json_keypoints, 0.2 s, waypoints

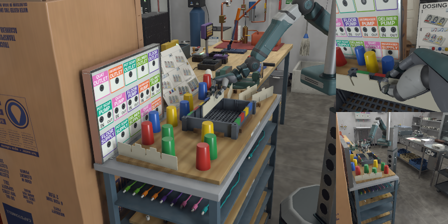R 53 700 139, -48 54 -69, 70 71 7, 0, tips 16 39 124, 24 52 126, 7 52 125. Base. Camera -1417 1261 689, 91 -20 -37, -24 -97 -5
{"arm": {"points": [110.4, 635.3, 222.6, 45.9, 692.6, 138.5, 59.8, 706.8, 139.9], "thumb": [15.6, 39.1, 124.2], "index": [23.9, 52.1, 125.6], "middle": [7.0, 52.3, 125.0]}, "base": [0.0, 0.0, 0.000]}

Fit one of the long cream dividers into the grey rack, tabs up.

{"arm": {"points": [110.2, 636.1, 215.2, 46.0, 693.5, 131.0, 59.9, 707.7, 132.5], "thumb": [17.4, 50.7, 120.0], "index": [21.9, 46.1, 123.5], "middle": [6.1, 45.8, 121.5]}}
